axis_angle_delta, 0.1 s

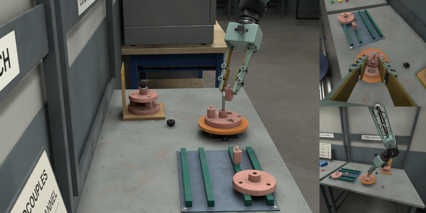R 690 -478 168, 31 52 -79, 86 -51 0, 37. Base. Camera 943 1118 683, 0 -94 -35, -100 0 -2

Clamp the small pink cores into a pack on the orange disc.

position: 0.1 -0.5 -3.3; rotation: -0.66 0.35 0.67 4.6; gripper: 2.7
